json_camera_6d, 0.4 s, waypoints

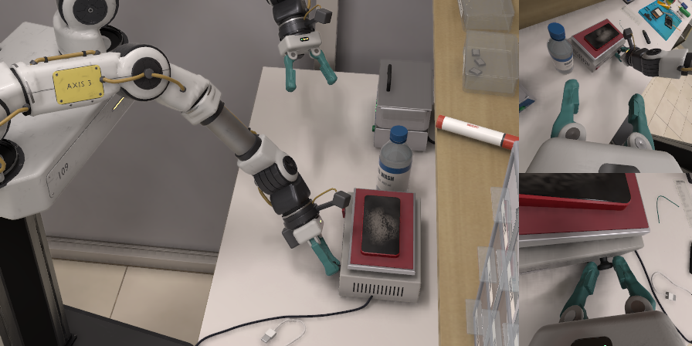R 128 164 1561, 52 85 9, -13 18 -98, 21. L 99 -174 1649, 27 95 -16, -91 20 -37, 72. Camera 1198, -1 -74 -67
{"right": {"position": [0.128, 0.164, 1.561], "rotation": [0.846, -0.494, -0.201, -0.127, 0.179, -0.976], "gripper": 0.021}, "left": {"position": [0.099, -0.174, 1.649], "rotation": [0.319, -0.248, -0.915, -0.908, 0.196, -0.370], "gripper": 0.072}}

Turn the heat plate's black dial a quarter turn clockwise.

{"right": {"position": [0.128, 0.163, 1.557], "rotation": [0.825, -0.436, -0.360, -0.137, 0.464, -0.875], "gripper": 0.000}, "left": {"position": [0.098, -0.175, 1.649], "rotation": [0.319, -0.247, -0.915, -0.909, 0.194, -0.369], "gripper": 0.072}}
